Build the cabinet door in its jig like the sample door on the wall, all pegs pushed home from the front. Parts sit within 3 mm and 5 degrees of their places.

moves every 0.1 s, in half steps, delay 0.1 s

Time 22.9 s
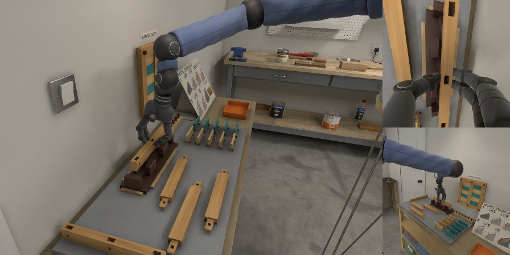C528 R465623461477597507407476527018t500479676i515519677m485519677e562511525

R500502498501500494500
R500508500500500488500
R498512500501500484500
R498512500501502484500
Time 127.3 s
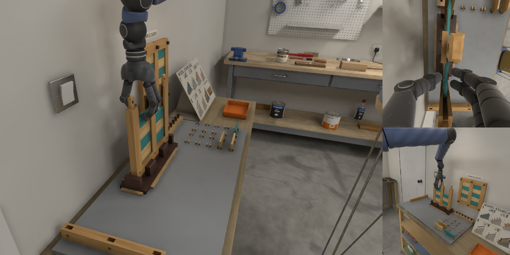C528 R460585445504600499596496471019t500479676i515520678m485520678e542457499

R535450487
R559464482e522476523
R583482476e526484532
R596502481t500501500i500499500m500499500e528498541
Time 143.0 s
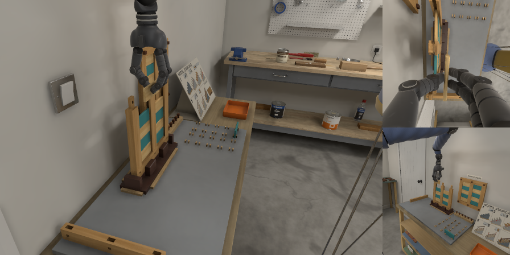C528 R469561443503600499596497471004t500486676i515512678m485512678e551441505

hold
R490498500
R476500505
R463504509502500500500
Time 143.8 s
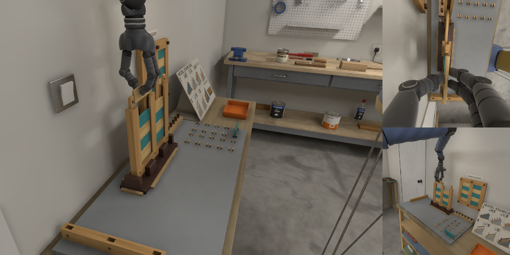C528 R460564446503600499596497471004t500486676i515512678m485512678e547444500

R503538496
R503542496
R503540496t500505498i500495498m500496498
R503530496t500502499i500498499m500498499e493518496
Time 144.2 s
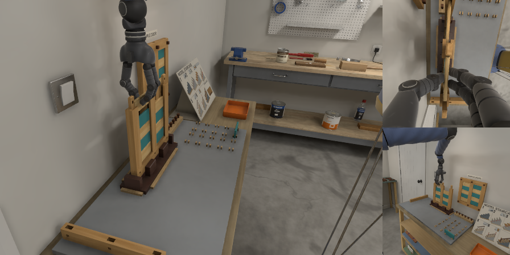C528 R460573446503600500596497471004t500486676i515512678m485512678e545449500

R503518496t500499500i500501500m500501500
Rt500498500i500502500m500502500
R502500498t500497500i500503500m500503500
Rt500496500i500505500m500505500
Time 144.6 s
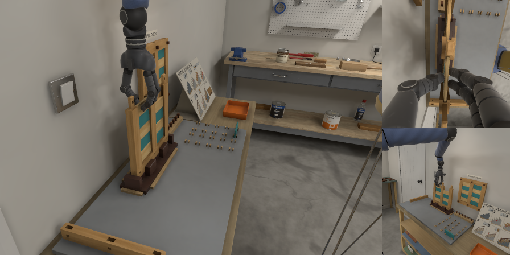C528 R460577445503600500596497471007t500484676i515514678m485514678e544451500

Rt500495500i500506500m500506500
hold
hold
R503486496
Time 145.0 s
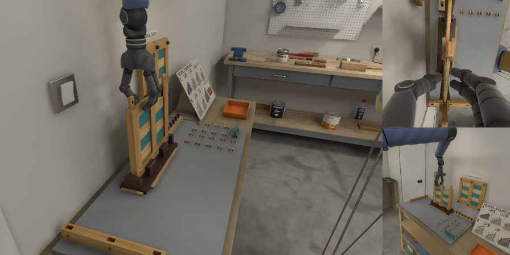C528 R460577446503600500596497471018t500479676i515520678m485520678e544452500

R503474496
R505458495
R511448494
R531448488
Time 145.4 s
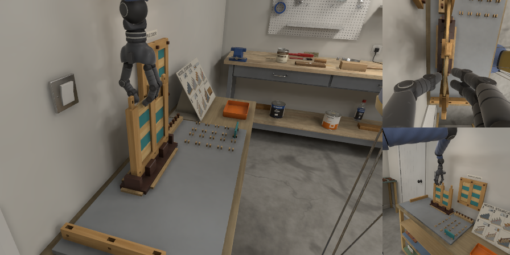C528 R460571445502600500596498471019t500479676i515520678m485520678e545449500

R555460481
R580480478
R594498481i500499500m500499500e530496541
R594518499t500501500e534506550
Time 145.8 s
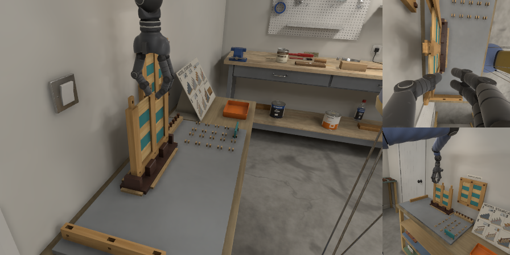C528 R474565442502600500596498471019t500479676i515520678m485520678e551444506

R587534524e537518557
R579546551e545526567
R573550570
R570552578
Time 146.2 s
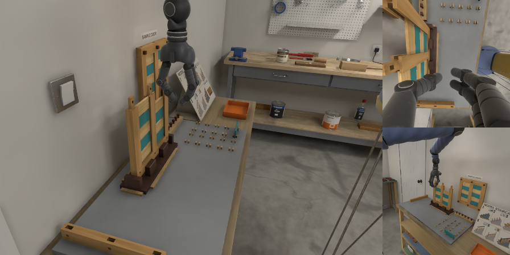C528 R492573450502600500596498471017t500480676i515519678m485519678e560446519

R570552578
R570550578e562532566
R570550578e566530565
R570550578e567532561
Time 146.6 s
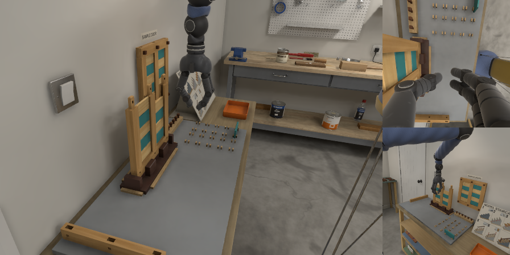C528 R505584465502600499596498471017t500480676i515519678m485519678e573453534

R568552577e569534559
R567552579e572536556
R568550577e576536555
R570550578e577536551
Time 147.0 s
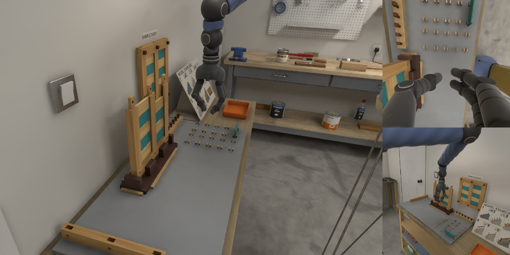C528 R521597485503600499596497471017t500480676i515519678m485519678e589459547

R570550578e582540550
R568550575e588562549
R566550575e591560545
R568550577
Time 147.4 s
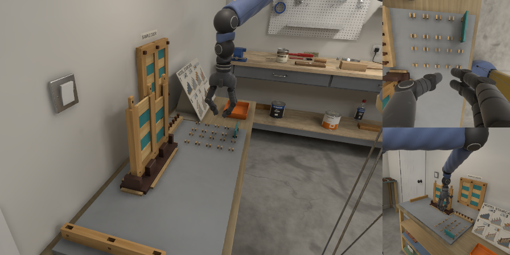C528 R536609502503600499596497471017t500480676i515519678m485519678e607469558

R568550577
R568550577
R568550577
R561550568e576542518
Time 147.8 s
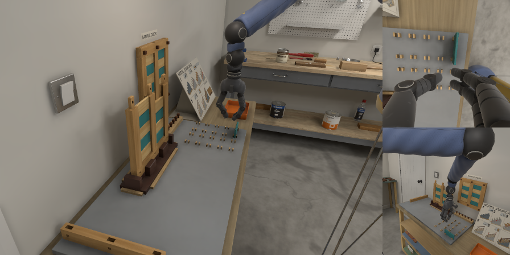C528 R551620520503600499596497471017t500480676i515519678m485519678e626477565

R550548555e563542513
R533540536e539532508
R519528516
R507514504e508516500
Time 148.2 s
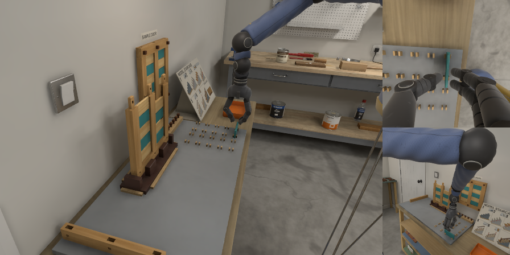C528 R560630531503600499596497471017t500480676i515519678m485519678e640485568

hold
R500496498
hold
hold
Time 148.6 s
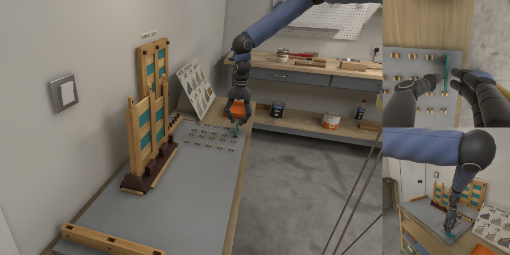C528 R560632531503600499596497471017t500480676i515519678m485519678e641486568

R502504498
R502512498
R501524496e502528500
R501532496498500500500t500502500i500497500m500497500e496538497
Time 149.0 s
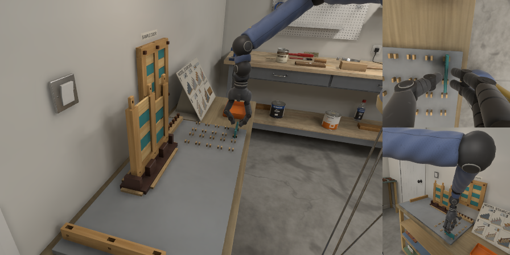C528 R561634532503600500596497471017t500480676i515519678m485519678e640487568

R503532496t500504500i500495500m500495500
R500522498t500504500i500494500m500495500
R503514496t500504500i500494500m500495500
Rt500504500i500494500m500495500
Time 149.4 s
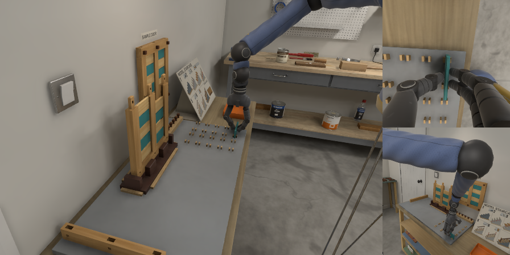C528 R560641531503600498596496471009t500483676i515514678m485515678e639492568

Rt500504500i500494500m500495500
Rt500501500i500498499m500499500
R500496498t500503498i500497498m500498498
R500486498t500506497i500495497m500496497
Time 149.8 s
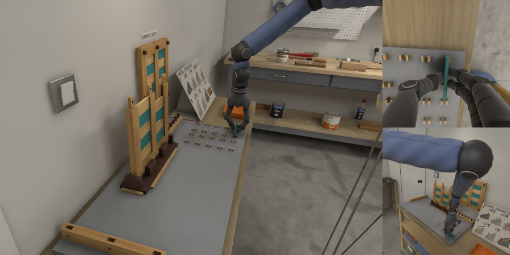C528 R561641531503600499596497471005t500484677i515512679m485512679e639493568

R500474498t500508496i500493497m500494497
R497452495
R488430487t500507497
R471420473
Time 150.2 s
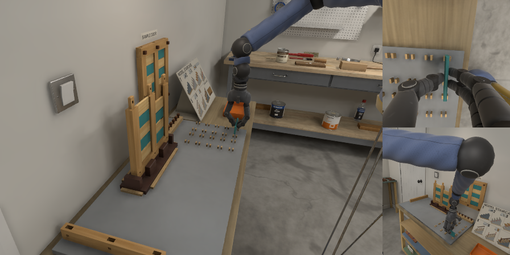C528 R560634531503600499596497471004t500486676i515512678m485512678e641491568

R449420459e454470495
R431424447
R421426439
R420426434
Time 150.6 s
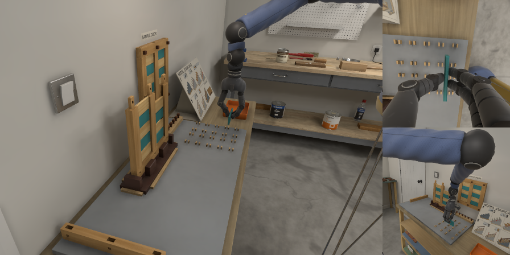C528 R550619524503600499596497471004t500486676i515512678m485512678e634485567

R422426435
R421426437
R421426437e415464468
R422426435
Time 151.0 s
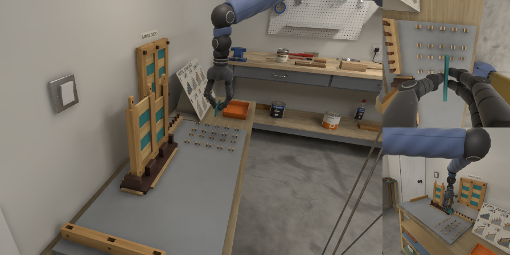C528 R530602509503600499596497471004t500486676i515512678m485512678e616479562

R420424434
R421426437
R421426437
R419426436e422460451
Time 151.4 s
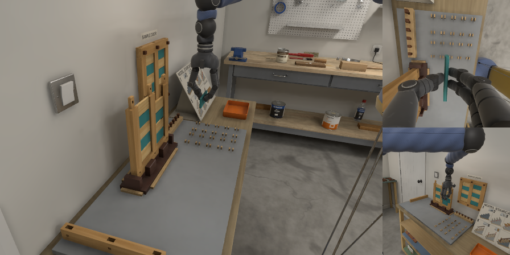C528 R513586495503600499596497471004t500486676i515512678m485512678e598471554

R421426437
R421426437e425446439
R425430437e429412428
R424436445e434390417
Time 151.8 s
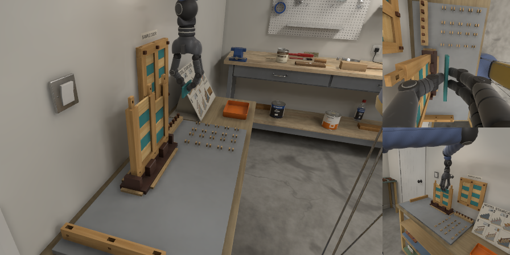C528 R495571482503600499596496471004t500486676i515512678m485512678e581460542

R425444456e443416423
R441460471e456462446
R460478486
R480490498
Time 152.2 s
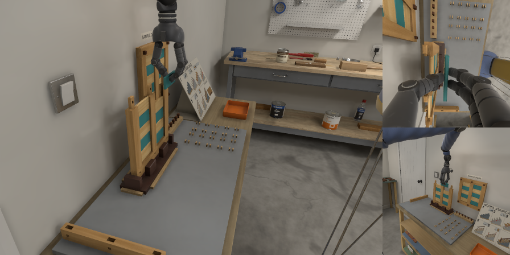C528 R481561474504600499596496471004t500486676i515511678m485512678e569442526

R494496499
hold
hold
hold
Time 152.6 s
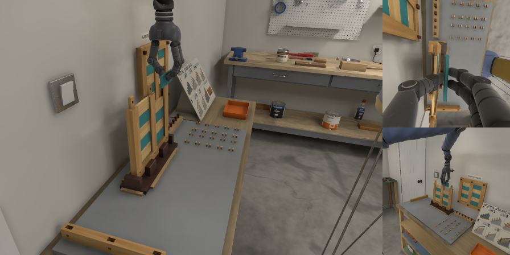C528 R479560474503600499596497471004t500486676i515511678m485512678e568442525

R503498496
hold
R504500499
hold
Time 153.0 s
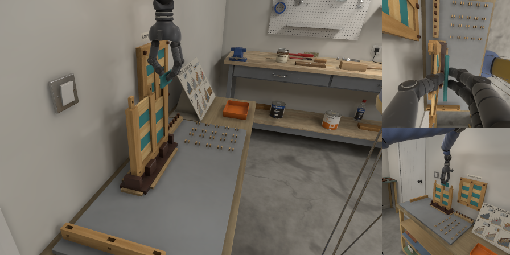C528 R479561474503600499596497471004t500486676i515511678m485512678e568442525

hold
hold
R490498500502500500500
R476500505
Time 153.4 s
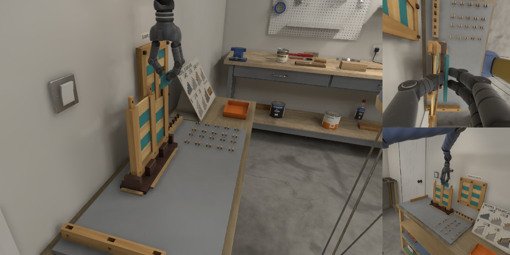C528 R479561474503600499596497471004t500486676i515511678m485512678e568442525

R464504507502502498500
R457508509
R468516506
R485524501
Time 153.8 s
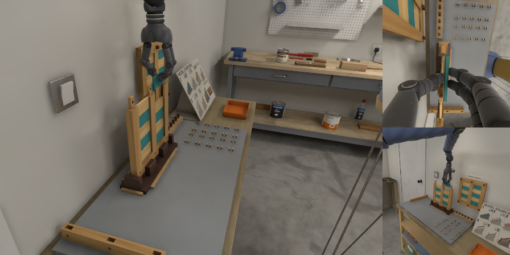C528 R471563477504600500595496470004t500486676i515511678m485512678e563444521

R498532500
R504538499
R505542497
R503540496t500505498i500495498m500497499
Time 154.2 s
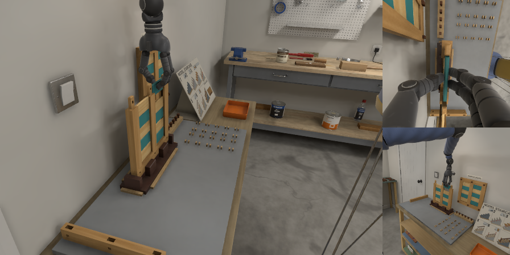C528 R470571477504600500595496470004t500486676i515511678m485512678e560448520

R501530496t500502500i500498500m500499500e489518494
R501516496500500500500t500499500i500501500m500501500
R503504496t500498500i500502500m500502500
Rt500497500i500503500m500503500
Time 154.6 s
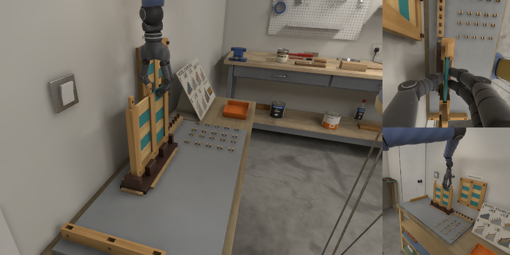C528 R470577477504600500595496470006t500484676i515513679m485513678e559452520

Rt500496500i500504500m500504500
Rt500495500i500507500m500505500
Rt500497500m500504500
Rm500503500
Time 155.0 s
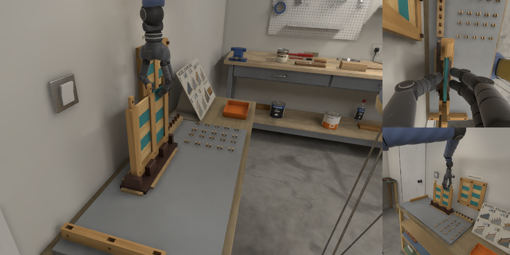C528 R470577477504600500595496470016t500480676i515518678m485518678e559452520

R501496496
hold
R501496496
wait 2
R502486498
R503472496
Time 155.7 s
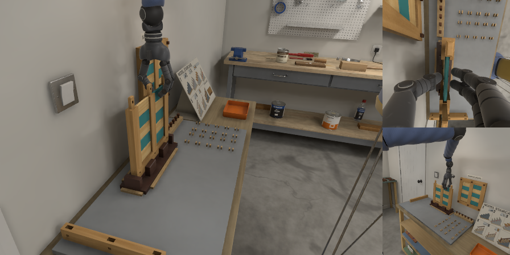C528 R469577477504600500595496470018t500479676i515520679m485520678e559452520

R505456495
R514446493
R537450487
R564462479
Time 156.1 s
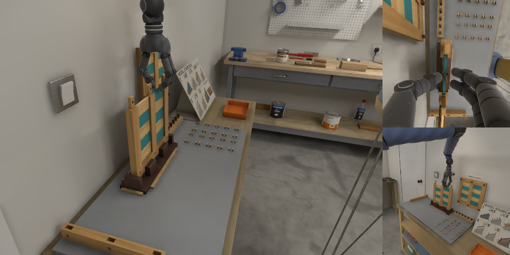C528 R471569476504600500595496470019t500479676i515520679m485520678e561447520

R582484468500498498500e533490529
R587504457500494498500t500496500i500504499m500504500e525500526
R561522433498484500500t500493500i500507499m500507500e499510504
R528536414498472500500t500493500i500506500e468516475
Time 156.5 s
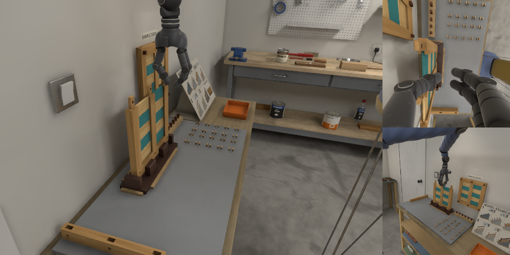C528 R487565470503600500596497472020t500478676i515521678m485520678e569444527

R499546396500462498500e441522449
R483552388498458500500m500502500e430528434
R477554385498456500500e429528428
R474552388498454502500e430530422
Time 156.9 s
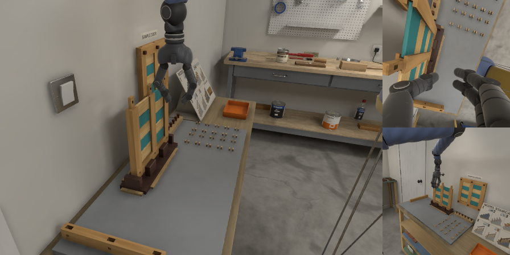C528 R488575450504600501600496498032t500471676i515527678m485526678e558447517

R473552392498454502500e433532419
R471552394498456502500e436534413
R467554393500456502500e438536407
R463554394499456504500e441538402
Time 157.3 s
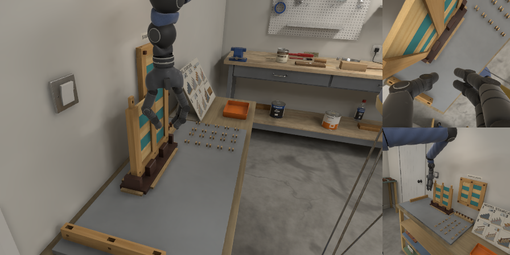C528 R481588426504600501595496532033t500471676i515527678m485527678e543453498

R460556396499458504500e447536401
R460556396498458502500
R458556397500458502500
R456558399499458504500
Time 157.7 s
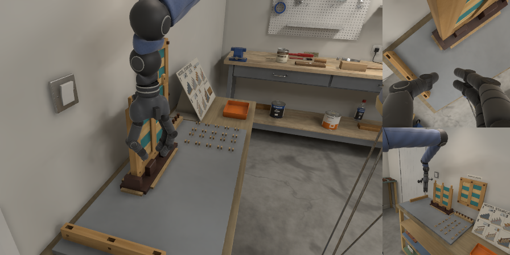C528 R473600404503600502579496561033t500471676i515527678m485527678e531460475

R455558403499458504500
R453558404500458502500
R449558403500458502500e477570387
R448560407499460504500e484596403
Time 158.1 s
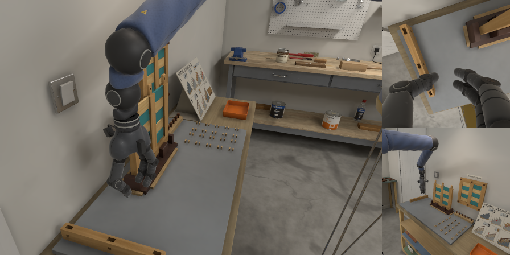C528 R462614383503600502556497583033t500471676i515527678m485527678e523470450

R454562419499464504500e491612416
R462560437500470502500e498604422
R477546463500482502500e503574447
R491528484e505544477
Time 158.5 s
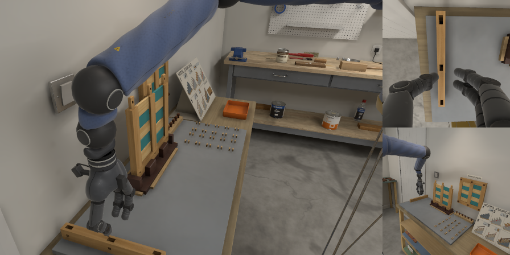C528 R452627365502600502531497595033t500471676i515527678m485527678e521491430

R498512498499498504500e501522494
Re500516500
hold
hold
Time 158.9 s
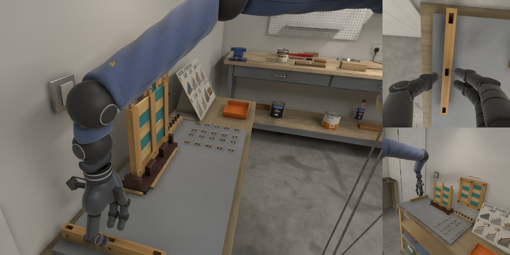C528 R450632363501600502528498596033t500471676i515527678m485527678e521496428

hold
hold
R502498502
hold
R502498502
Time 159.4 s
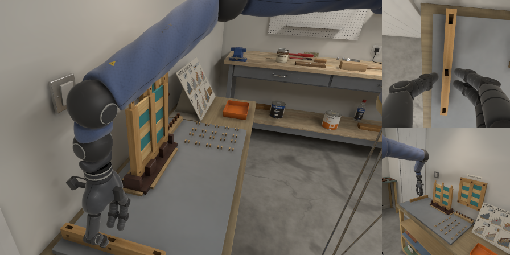C528 R450632363501600502528498596033t500471676i515527678m485527678e521496428

hold
hold
hold
R502508500502500500500
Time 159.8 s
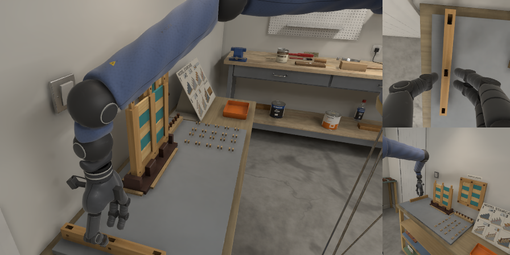C528 R450632363501600502528498596033t500471676i515527678m485527678e521496429

R500520500
R500532498e504544482
R502536498t500504500i500496500m500496500e505552487
R504530501t500505500i500495500m500495500e504544489
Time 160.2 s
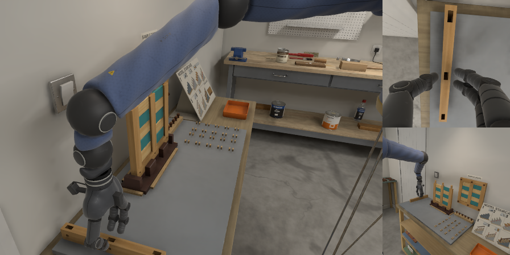C528 R450637364501600503528497596033t500471676i515527678m485527678e521500427

R502520500i500495500
R502510498t500505500i500495500m500495500
Rt500505500i500495500m500495500
Rt500499500i500498500m500495500
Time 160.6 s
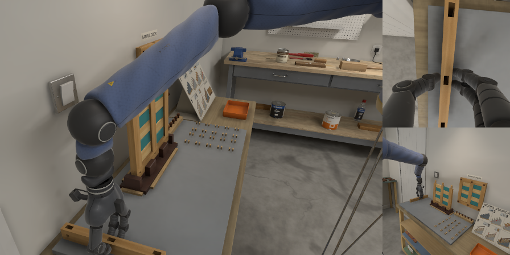C528 R450641364501600503528497596022t500477677i515521678m485521678e522506426

Rt500504498i500496498m500497498
R502496498t500514494i500489495m500490496
R502486498t500524490i500483493m500485494
R502474498500502500500t500525489i500482493m500483493
R504456501
